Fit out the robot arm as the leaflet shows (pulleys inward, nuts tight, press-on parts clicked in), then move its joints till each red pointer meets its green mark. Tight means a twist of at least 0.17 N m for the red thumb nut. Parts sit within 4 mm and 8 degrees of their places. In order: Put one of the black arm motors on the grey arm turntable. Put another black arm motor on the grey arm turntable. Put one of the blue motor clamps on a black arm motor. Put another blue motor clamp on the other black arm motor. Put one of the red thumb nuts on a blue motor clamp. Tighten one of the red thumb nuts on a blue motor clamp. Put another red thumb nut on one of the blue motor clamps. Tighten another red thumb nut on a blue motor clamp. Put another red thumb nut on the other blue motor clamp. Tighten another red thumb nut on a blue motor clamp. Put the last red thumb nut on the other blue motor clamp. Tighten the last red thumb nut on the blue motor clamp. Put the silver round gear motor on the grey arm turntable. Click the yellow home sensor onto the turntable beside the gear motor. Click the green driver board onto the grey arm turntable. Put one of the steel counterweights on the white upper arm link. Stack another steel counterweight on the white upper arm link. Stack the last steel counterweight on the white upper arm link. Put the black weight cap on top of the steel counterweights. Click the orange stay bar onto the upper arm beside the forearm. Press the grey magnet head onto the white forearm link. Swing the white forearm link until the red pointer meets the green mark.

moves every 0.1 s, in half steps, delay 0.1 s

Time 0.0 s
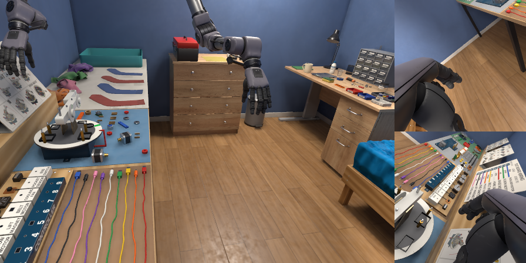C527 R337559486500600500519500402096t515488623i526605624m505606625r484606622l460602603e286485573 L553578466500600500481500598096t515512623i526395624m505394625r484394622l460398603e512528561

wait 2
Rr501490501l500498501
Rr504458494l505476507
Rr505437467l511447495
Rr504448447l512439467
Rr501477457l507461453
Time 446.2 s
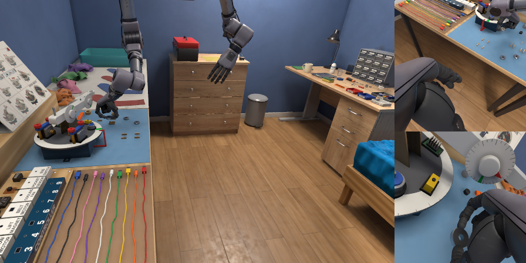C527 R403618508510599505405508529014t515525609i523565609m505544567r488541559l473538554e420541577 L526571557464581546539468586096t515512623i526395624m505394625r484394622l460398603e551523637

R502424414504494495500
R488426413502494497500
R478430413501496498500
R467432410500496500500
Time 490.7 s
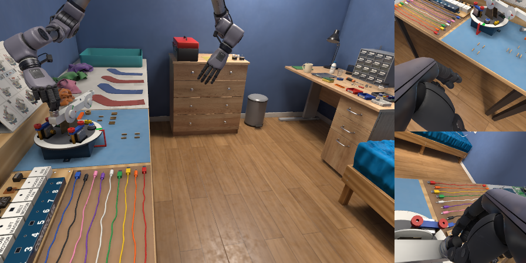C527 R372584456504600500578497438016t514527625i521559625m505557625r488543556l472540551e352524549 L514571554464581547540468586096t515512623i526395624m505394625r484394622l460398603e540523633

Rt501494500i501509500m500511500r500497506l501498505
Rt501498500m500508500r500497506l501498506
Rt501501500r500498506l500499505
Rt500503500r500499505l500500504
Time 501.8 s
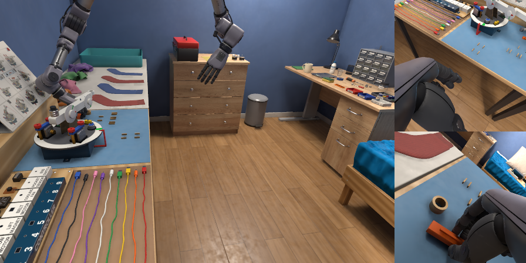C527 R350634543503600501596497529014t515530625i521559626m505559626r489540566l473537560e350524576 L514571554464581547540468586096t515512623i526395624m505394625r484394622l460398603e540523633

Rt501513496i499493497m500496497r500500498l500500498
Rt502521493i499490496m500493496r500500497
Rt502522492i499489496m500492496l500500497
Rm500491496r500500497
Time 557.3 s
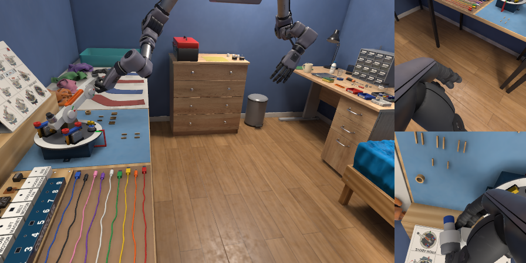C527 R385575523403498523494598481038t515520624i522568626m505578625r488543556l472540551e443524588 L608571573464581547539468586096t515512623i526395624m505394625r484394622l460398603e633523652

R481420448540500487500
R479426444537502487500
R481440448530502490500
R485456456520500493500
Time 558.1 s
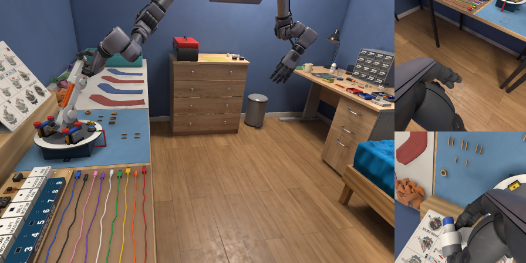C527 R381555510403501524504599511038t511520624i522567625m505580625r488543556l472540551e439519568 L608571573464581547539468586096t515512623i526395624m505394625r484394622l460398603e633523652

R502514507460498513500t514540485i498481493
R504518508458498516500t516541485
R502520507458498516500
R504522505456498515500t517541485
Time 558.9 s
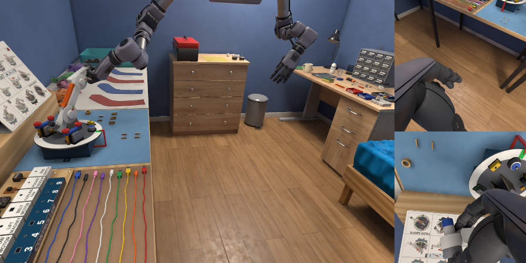C527 R382564516403496525488594467039t510519624i522565625m505579625r488543556l472540551e437519585 L608571573464581547539468586096t515512623i526395624m505394625r484394622l460398603e633523652

R501524498462498514500m499479494
R500524497462498514500t517541484m499479494
R498524496462500514500m499479494
R499526494462500514500m499479494
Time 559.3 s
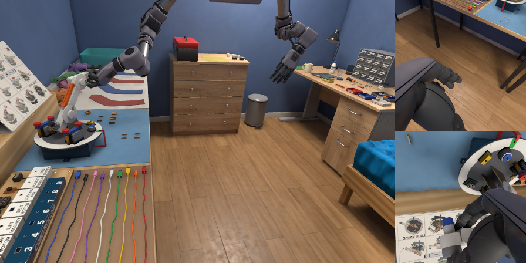C527 R383571517403494525480580444039t512519624i522566625m505579625r488543556l472540551e440522589 L608571573464581547539468586096t515512623i526395624m505394625r484394622l460398603e633523652

R498526493462498514500m499479494
R498524493463498513500i498480493m499479494
R498518493469500512500m499479494
R498514493476500509500m499479494
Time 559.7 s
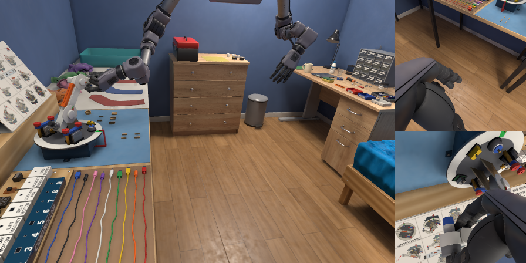C527 R383577516404492527474564427039t514519624i522567625m505579625r488543556l472540551e445526589 L608571573464581547539468586096t515512623i526395624m505394625r484394622l460398603e633523652

R499506494484500505500m499480494
Rm499480494
Rm499480494
Rm499480494
Rm499480494
Rm499480494
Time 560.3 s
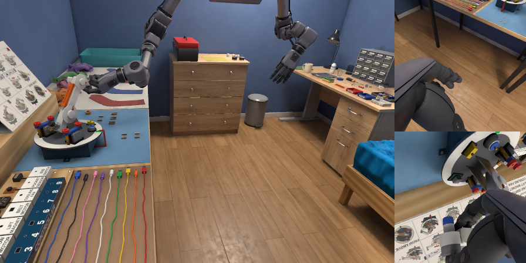C527 R382579515404492527473558423039t514519624i522567625m505579625r488543556l472540551e447528587 L608571573464581547539468586096t515512623i526395624m505394625r484394622l460398603e633523652

Rm499480494
Rm499480494
Rm499480494
Rm499480494
Rm499480494
Rm499480494
Rm499480494
Rm499480494
Rm499480494
Rm499480494
Rm499480494
Rm499480494
Rm499480494
Rm499480494
Rm499480494
Rm499480494
Rm499480494
Rm499480494
Rm499480494
Rm499480494
Rm499480494
Rm499480494
Rm499480494
Rm499480494
Rm499480494
Rt509526493i499487496m499487497
Rt502504500i500498500m500498500
Rt500499500i500501500m500501500
hold
Rt501500500
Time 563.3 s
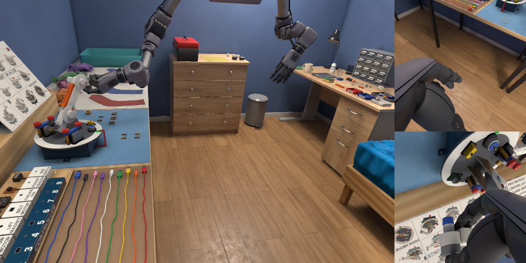C527 R383579515404492527473557423042t514517624i522568626m505580626r488543556l472540551e447528587 L608571573464581547539468586096t515512623i526395624m505394625r484394622l460398603e633523652

Rt501500500i500500499m500500499
Rt501497500i500503500m500503500
Rt501493500i501511500m500507500r500498504l500499503
Rt501492500i501515500m500510500r500499505l501498505
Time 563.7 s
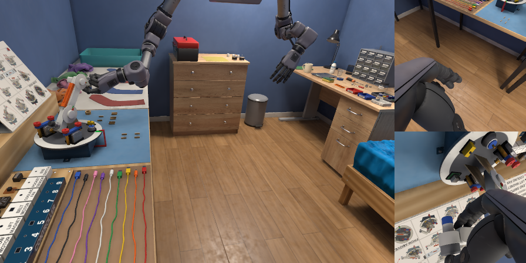C527 R382578515404492528473556422046t514516624i523571625m505583625r488543556l472540551e447528587 L608571573464581547539468586096t515512623i526395624m505394625r484394622l460398603e633523652

Rt500496500i501511500r500499505l501498506
Ri500504500m500502500r500499505l500499505
Rt500501500i500499500m500497500r500499505l500499504
Rt500501500m500496500r500499504
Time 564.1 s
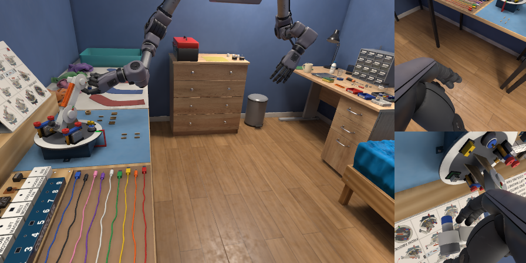C527 R382578515404491528472556422063t515510624i524584626m505591625r489541563l473538558e447527588 L608571573464581547539468586096t515512623i526395624m505394625r484394622l460398603e633523652

Rt500501500m500496500
Rt500501500m500497500r500499501
Rm500497500
Rm500497500
Rm500497500
R507500498m500497500
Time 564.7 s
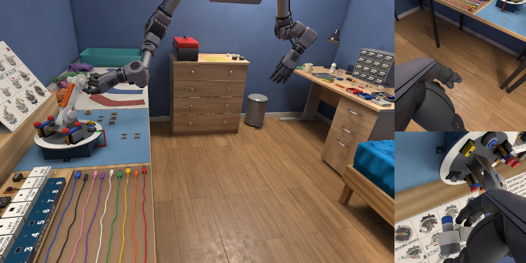C527 R382578515404491528472556422058t515511624i524583626m505585625r489540566l473537559e447528588 L608571573464581547539468586096t515512623i526395624m505394625r484394622l460398603e633523652

R524500491
R545500483
R558500479m500498500
R568500476m500499500
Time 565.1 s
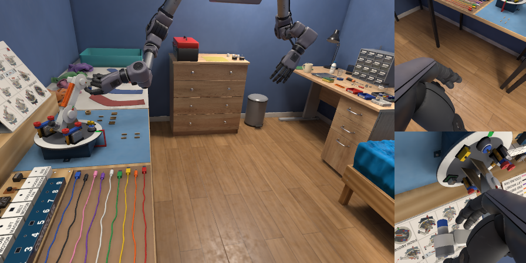C527 R388578513404491528472556422057t515511624i524583626m505583625r489540566l473537559e450529587 L608571573464581547539468586096t515512623i526395624m505394625r484394622l460398603e633523652

R583500469
R589500467
R584500470
R573500475
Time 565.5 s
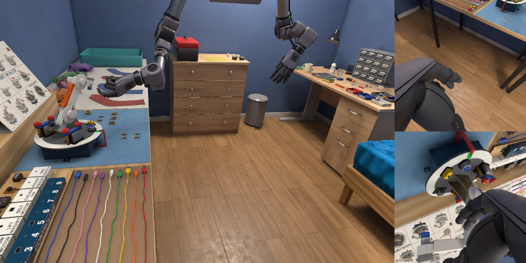C527 R405578507404492528473556422056t515511624i524583626m505582625r489540566l473537559e461535584 L608571573464581547539468586096t515512623i526395624m505394625r484394622l460398603e633523652

R554500481
R531500488
R512500497
R503500500
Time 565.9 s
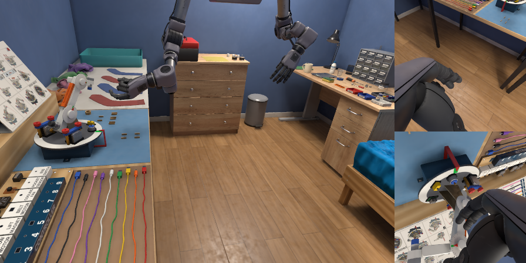C527 R417578503404492528473556422056t515511624i524583626m505582625r489540566l473537559e470538581 L608571573464581547539468586096t515512623i526395624m505394625r484394622l460398603e633523652

hold
hold
hold
hold
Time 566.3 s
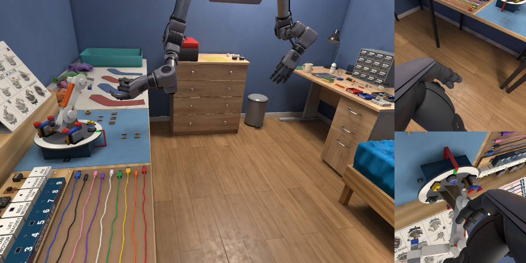C527 R418578503404491528472556422056t515511624i524583626m505582625r489540566l473537559e471538581 L608571573464581547539468586096t515512623i526395624m505394625r484394622l460398603e633523652

hold
hold
hold
hold
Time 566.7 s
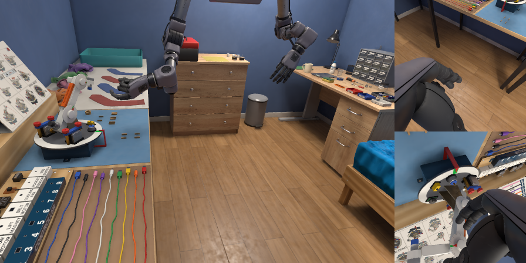C527 R418578503404491528472556422056t515511624i524583626m505582625r489540566l473537559e471538581 L608571573464581547539468586096t515512623i526395624m505394625r484394622l460398603e633523652

done
